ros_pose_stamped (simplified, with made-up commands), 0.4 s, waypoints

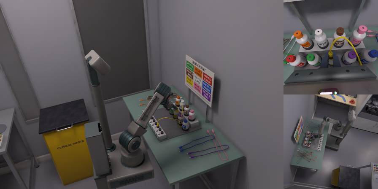R 537 443 130, 71 8 -70, 11 -99 0, 13. Base. Camera -50 -1080 1295, 16 83 -53, 97 -24 -9
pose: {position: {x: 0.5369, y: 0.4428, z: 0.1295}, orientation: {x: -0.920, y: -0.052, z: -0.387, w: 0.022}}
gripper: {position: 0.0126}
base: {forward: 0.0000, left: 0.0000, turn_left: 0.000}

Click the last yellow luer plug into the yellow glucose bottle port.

pose: {position: {x: 0.5369, y: 0.4430, z: 0.1149}, orientation: {x: -0.922, y: -0.054, z: -0.382, w: 0.021}}
gripper: {position: 0.0000}
base: {forward: 0.0001, left: 0.0000, turn_left: 0.000}
